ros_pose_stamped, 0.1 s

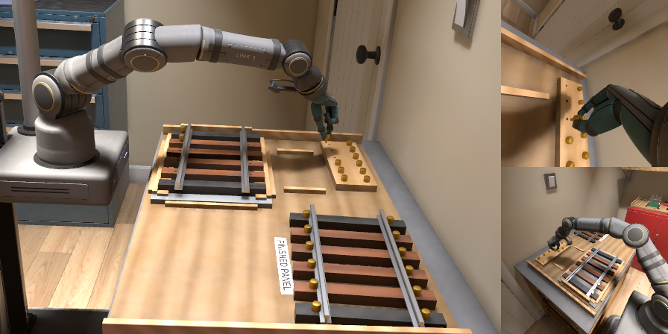R 669 -4 97, 17 -16 -97, 70 71 0, 2, tips 13 28 104, 14 49 106, 6 36 56. Base. Camera 421 -1274 578, 5 91 -41, 100 -3 6
pose: {position: {x: 0.6689, y: -0.0035, z: 0.0970}, orientation: {x: 0.378, y: 0.918, z: -0.043, w: 0.111}}
gripper: {position: 0.0018}
thumb: {thumb_x: 0.0126, thumb_y: 0.0283, thumb_z: 0.1044}
index: {index_x: 0.0141, index_y: 0.0490, index_z: 0.1055}
middle: {middle_x: 0.0057, middle_y: 0.0364, middle_z: 0.0563}
base: {forward: 0.0000, left: 0.0000, turn_left: 0.000}

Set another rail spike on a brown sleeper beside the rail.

pose: {position: {x: 0.5988, y: -0.0102, z: 0.1116}, orientation: {x: 0.313, y: 0.942, z: -0.040, w: 0.114}}
gripper: {position: 0.0005}
thumb: {thumb_x: 0.0139, thumb_y: 0.0411, thumb_z: 0.1000}
index: {index_x: 0.0156, index_y: 0.0346, index_z: 0.1000}
middle: {middle_x: 0.0057, middle_y: 0.0364, middle_z: 0.0546}
base: {forward: 0.0001, left: 0.0002, turn_left: 0.000}
